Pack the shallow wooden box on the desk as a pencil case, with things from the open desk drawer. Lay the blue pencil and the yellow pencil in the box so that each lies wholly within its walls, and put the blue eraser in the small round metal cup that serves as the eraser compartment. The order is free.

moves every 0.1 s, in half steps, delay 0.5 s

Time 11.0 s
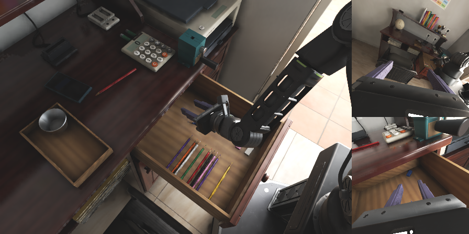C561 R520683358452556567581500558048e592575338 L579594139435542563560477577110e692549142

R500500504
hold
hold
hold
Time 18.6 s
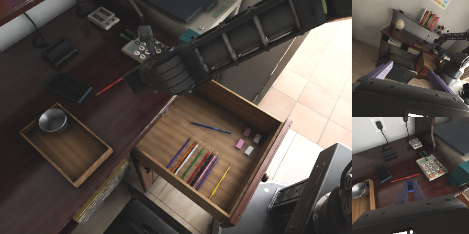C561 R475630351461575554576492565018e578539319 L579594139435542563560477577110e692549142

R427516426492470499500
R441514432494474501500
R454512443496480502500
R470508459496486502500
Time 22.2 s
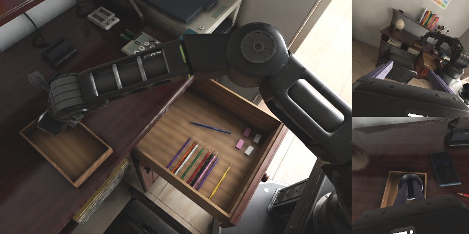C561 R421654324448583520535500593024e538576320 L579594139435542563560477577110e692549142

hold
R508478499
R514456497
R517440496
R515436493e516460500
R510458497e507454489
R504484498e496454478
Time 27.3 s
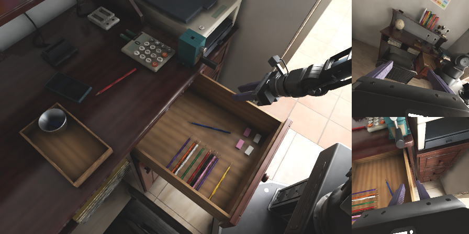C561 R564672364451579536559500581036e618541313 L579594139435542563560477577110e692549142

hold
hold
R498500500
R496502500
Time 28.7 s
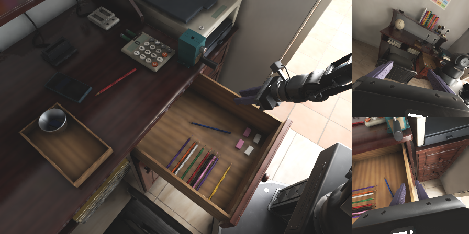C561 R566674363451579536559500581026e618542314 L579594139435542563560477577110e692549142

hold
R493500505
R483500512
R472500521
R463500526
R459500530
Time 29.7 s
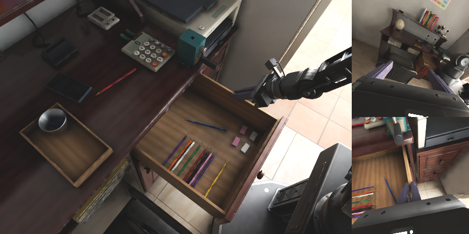C561 R562674366451579536559500581008e616543316 L579594139435542563560477577110e692549142

R472500519
R480500514
R485500511500500502520
R491500505
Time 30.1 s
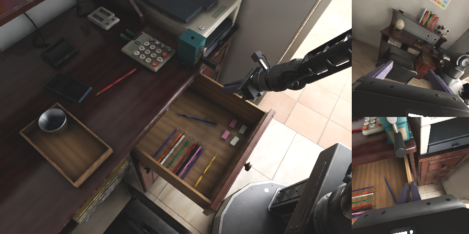C561 R552674373451579536559500581008e611544320 L579594139435542563560477577110e692549142

hold
hold
hold
hold
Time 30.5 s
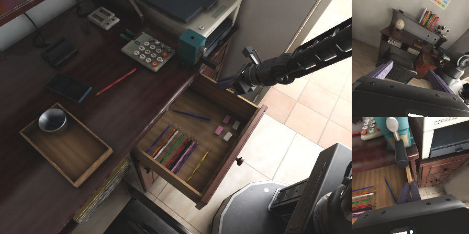C561 R547675376451579536559500581008e607546322 L579594139435542563560477577110e692549142

hold
hold
R504482498
R505462492500498500496
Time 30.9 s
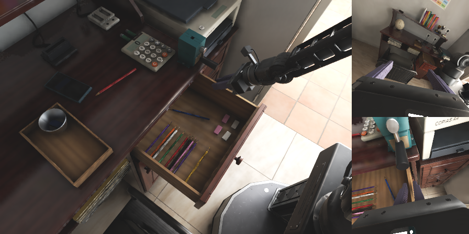C561 R546675377450579536559501581023e607546322 L579594139435542563560477577110e692549142

R494450479502496500500
R477448468502490500500
R449472453500484502500
R427500444500478504500
R417524443502474504500
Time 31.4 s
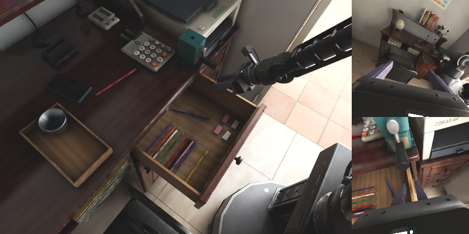C561 R547673377450579536559501581028e608546321 L579594139435542563560477577110e692549142

R421538452502476504500
R435558467502476504500
R454574481502478504500
R471574493502484504500
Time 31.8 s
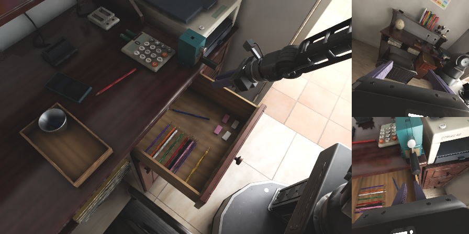C561 R541664370447578533553500585024e610539316 L579594139435542563560477577110e692549142

R484564500502488502500
R492544503502492502500
R496526504
R498512502500498500500
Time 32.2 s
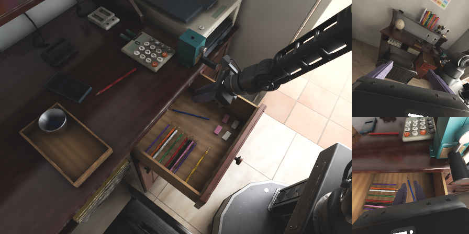C561 R525672360440576523536500593024e598545324 L579594139435542563560477577110e692549142

hold
hold
hold
hold
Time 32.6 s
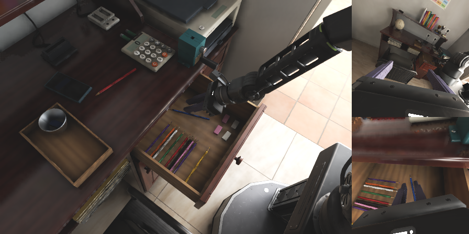C561 R520686359436574518526500596024e598560332 L579594139435542563560477577110e692549142

R502516498
R502532500
R500534500500502500500
R500530500e503534510
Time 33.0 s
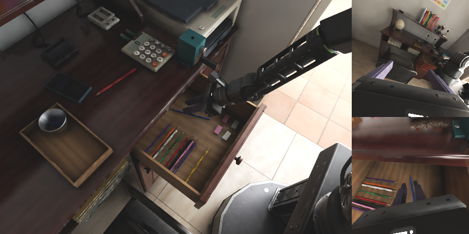C561 R519688359435574517526500597024e598562333 L579594139435542563560477577110e692549142

R500526500e517532508
R502520500e514526505
R502510500e504512502
hold
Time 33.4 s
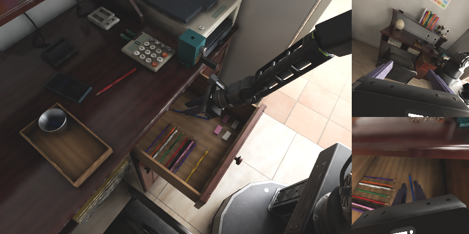C561 R520693359435574517526500597024e598565334 L579594139435542563560477577110e692549142

hold
R500500498500500500492
hold
hold
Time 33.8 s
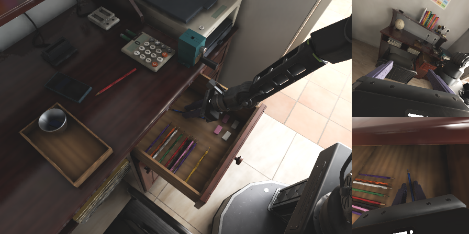C561 R520698359436574517526500596024e600571336 L579594139435542563560477577110e692549142

R500498500
R500498500500500500493
hold
R500500500500500500496
hold
R500500500500500500497
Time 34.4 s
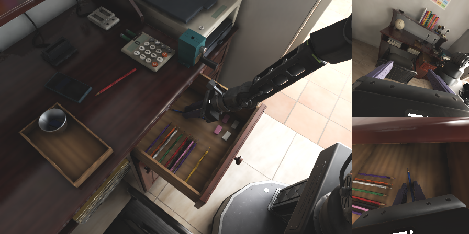C561 R520698359436574517526500596017e599572336 L579594139435542563560477577110e692549142

hold
R502498498
R511488491
R524478482
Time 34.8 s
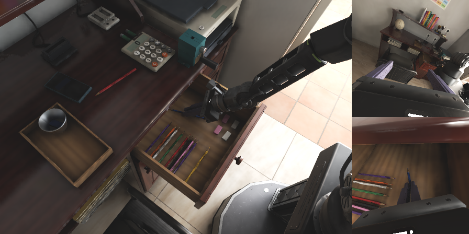C561 R520698359436574517526500596006e600572336 L579594139435542563560477577110e692549142

R532470477
R537462474
R544448466
R548438463
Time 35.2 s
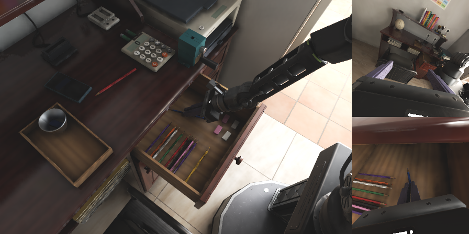C561 R520698359436575517526500596006e600571336 L579594139435542563560477577110e692549142

R537432472
R522434484
R509452493
R500468498
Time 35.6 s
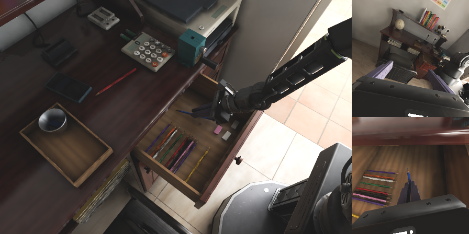C561 R528690354436575518527500596006e603563333 L579594139435542563560477577110e692549142

R498484500
hold
hold
R498478500500502502500
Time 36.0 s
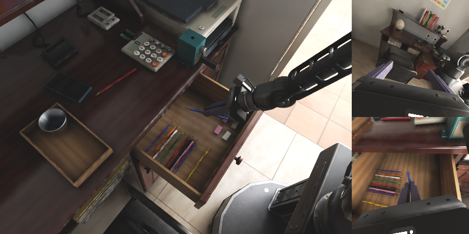C561 R535676348436575518527500596006e610549323 L579594139435542563560477577110e692549142

R500454500500506502500
R500430502500510500500
R498410502502512502500e495430427
R492400497500512502500
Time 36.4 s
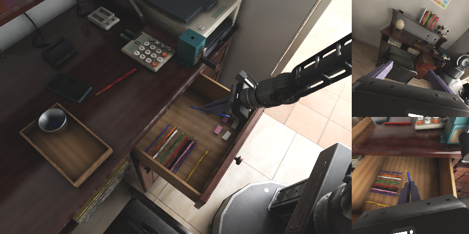C561 R535673348436575518526500596006e611546321 L579594139435542563560477577110e692549142

R483400492500512502500
R461412486498512504500e474444419
R438428476496510504500e484466442
R419450470496508504500e467476466
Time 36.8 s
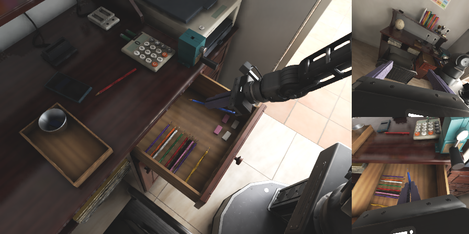C561 R535661349436574521532500595006e611538314 L579594139435542563560477577110e692549142

R407470464496504504500e434478481
R401486462496502504500e409480485
R401494462496502504500e403486484
R402498460496500504500e411494485
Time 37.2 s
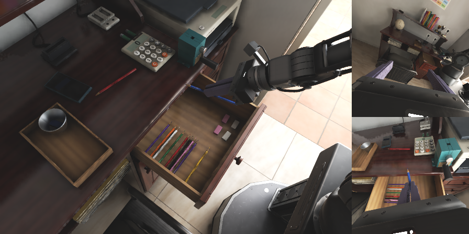C561 R529641346438574527541501591006e606523295 L579594139435542563560477577110e692549142

R402496460496500504500e421500486
R403496462496500504500e427504485
R403496462496500504500e431508485
R403496462496502504500e435510485
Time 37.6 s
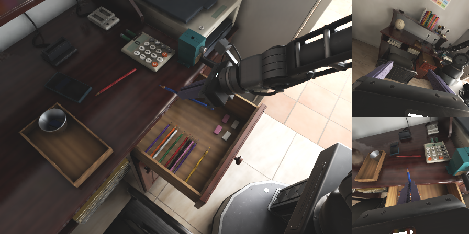C561 R509635338438574526544505590006e593518289 L579594139435542563560477577110e692549142

R404496460496502504500
R404496460496500504500
R403496462496500504500
R403496462496502504500
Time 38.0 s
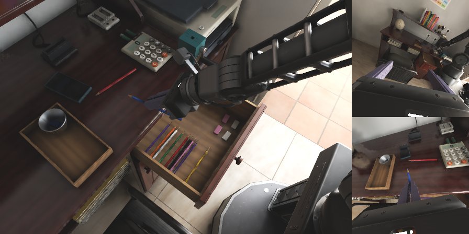C561 R487635329437574524544509589006e575518285 L579594139435542563560477577110e692549142

R403496462496502504500
R405494464496500504500
R405496466496500502500
R407500466496502502500
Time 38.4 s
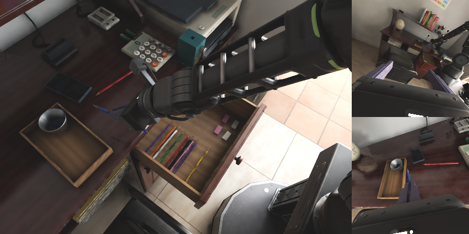C561 R465634320436573522545513588006e561520282 L579594139435542563560477577110e692549142

R413508467496502504500
R440530476
R471554491498500502500
R490560499
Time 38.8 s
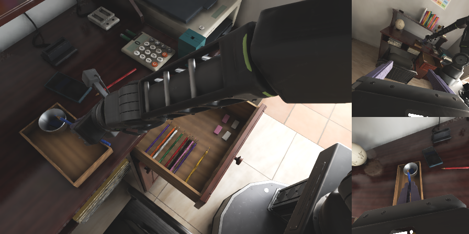C561 R443634311435573520545517587006e548526278 L579594139435542563560477577110e692549142

R500558504
R502548500
R504538502e475526473
R504528502e480520478
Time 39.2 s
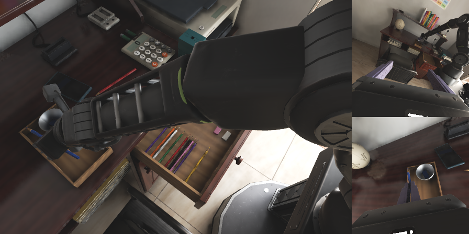C561 R427640304434573518546520586006e536534276 L579594139435542563560477577110e692549142

R502520500500500500509e487514489
R502510502e492508495
Re498504498
hold
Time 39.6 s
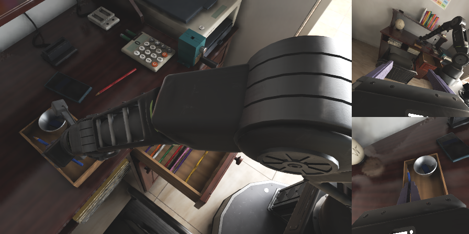C561 R426652304434573518546521586006e528542273 L579594139435542563560477577110e692549142

hold
hold
hold
hold
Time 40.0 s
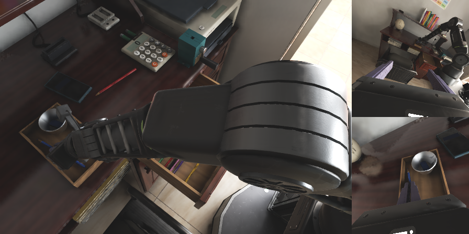C561 R426656304434573518546521586006e525545270 L579594139435542563560477577110e692549142

hold
hold
R504496500
hold
R504498500
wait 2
R504478504
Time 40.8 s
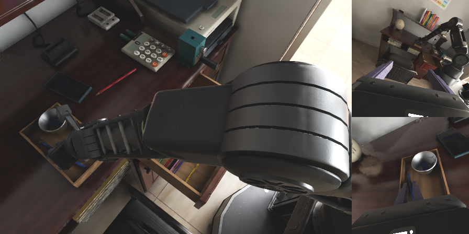C561 R426656304434573518546521586015e525545270 L579594139435542563560477577110e692549142

R505456507
R505440507
R509432507500498500509
R526428505502492500500
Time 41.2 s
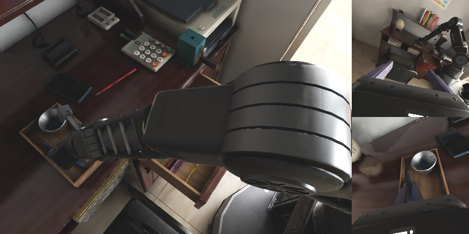C561 R426656304434573518546521586015e525545270 L579594139435542563560477577110e692549142

R546430505502486500500
R568456501504478502500
R584480501506470503500
R595498492506464503500
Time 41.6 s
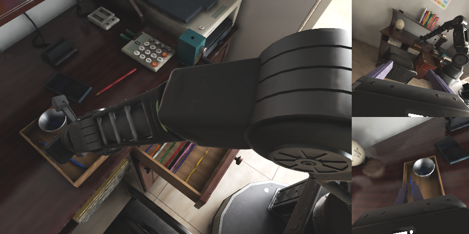C561 R427646305434573518546521586015e530540273 L579594139435542564560477577110e692549142

R601504494506462503500
R603506494506462501500
R605504495504464500500
R605504497504464500500
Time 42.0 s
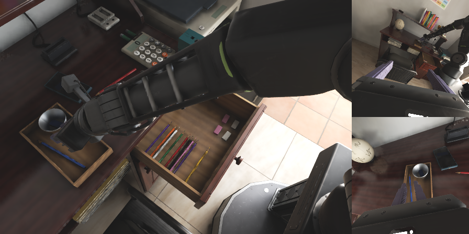C561 R439634307431572511534518592024e544530283 L579594139435542564560477576110e692549142

R603504498506464501500
R603504498506464501500
R603502496504464500500
R605502497504462500500
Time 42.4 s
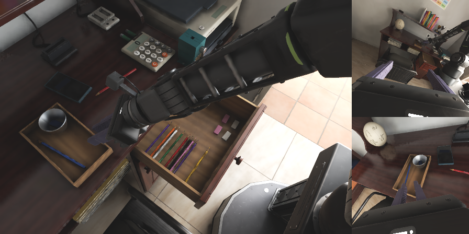C561 R460634306429570496507513599024e556523283 L579594139435542564560477576110e692549142

R605504499506462503500
R600510500504464500500
R597520500504464498500
R588536501504462496500
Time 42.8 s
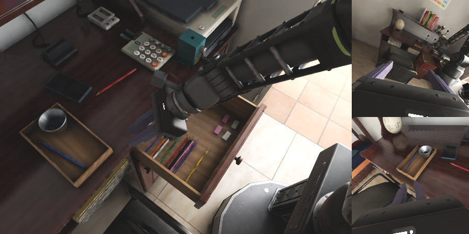C561 R482635305431570481481508598024e563520281 L579594139435542564560477577110e692549142

R580554502503464494500
R568574505501466492500e457544568
R556590508501468490500
R543598508501470490500
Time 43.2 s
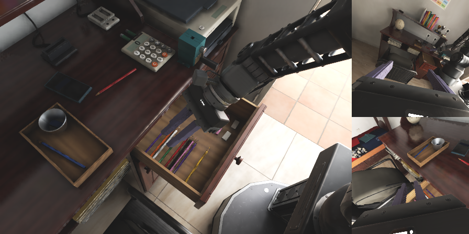C561 R504636305438571467455503589024e565519282 L579594139435542564560477577110e692549142

R534600505501472490500
R528600505501476488500
R524598502501480490500
R514588497501486494500
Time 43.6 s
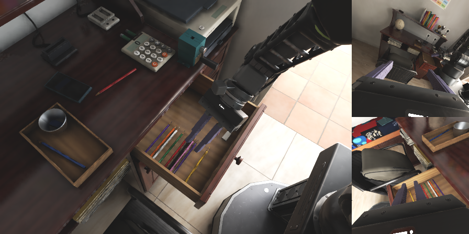C561 R520650306451574454434503575024e558525292 L579594139435542564560477577110e692549142

R505574494502492496500
R501552494502496498500
R498532496
R498514498
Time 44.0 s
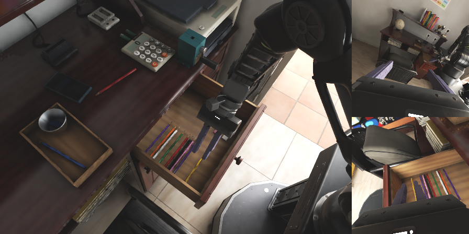C561 R528672307468577445420509559024e548541307 L579594139435542563560477577110e692549142

hold
hold
hold
hold
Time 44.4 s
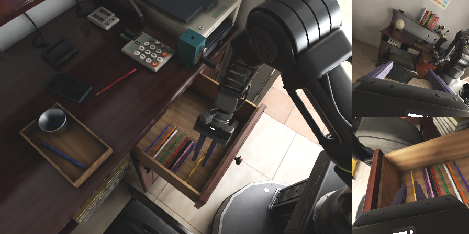C561 R529687306473578443417511554024e542555314 L579594139435542563560477577110e692549142

hold
R500498500
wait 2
R498516498
R496532496
R498536496
R500530498
R500524500
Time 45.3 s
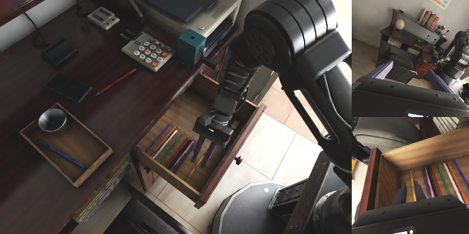C561 R528688305473578444417510555024e542556314 L579594139435542563560477577110e692549142

R500520500
R502512500
hold
hold
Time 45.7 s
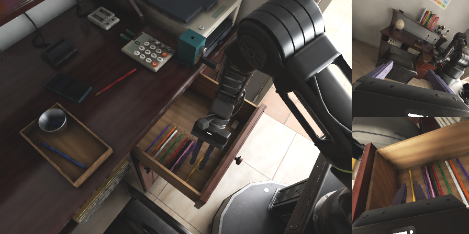C561 R528693305473578443417511555024e541561316 L579594139435542563560477577110e692549142

R500498500500500500492
hold
hold
hold
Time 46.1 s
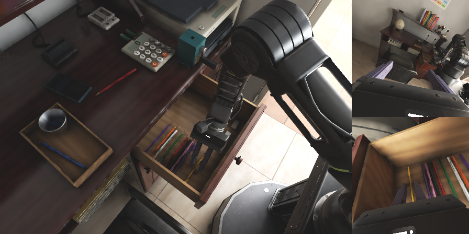C561 R528698305473578444417511555024e540565317 L579594139435542563560477577110e692549142

hold
R500498500500500500493
hold
R502498500500500500497
hold
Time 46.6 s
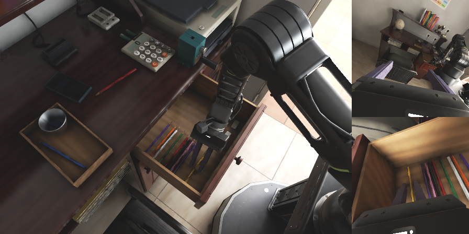C561 R528698305473578444417511555019e540565317 L579594139435542563560477577110e692549142

hold
R500498500
R502482502500500500497
R504460504
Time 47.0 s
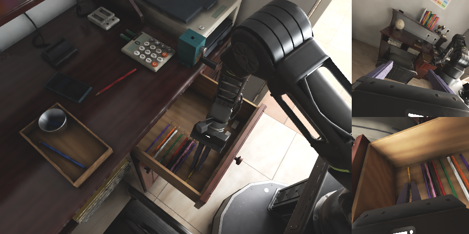C561 R527698305473578444417511555007e540564317 L579594139435542563560477577110e692549142

R509440511
R513426515
R511422511
R507428507
R502446502
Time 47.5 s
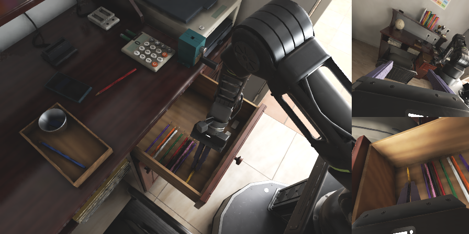C561 R528696305473578444417511555006e540563317 L579594139435542563560477577110e692549142

R500464500
R500484500
hold
hold
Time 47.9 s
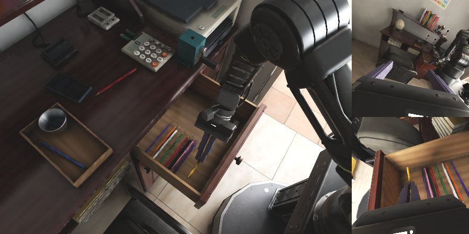C561 R529681308473578444417510555006e543551312 L579594139435542563560477577110e692549142

hold
R494478497500504502500
R486456497502512502500
R479432494504518504500
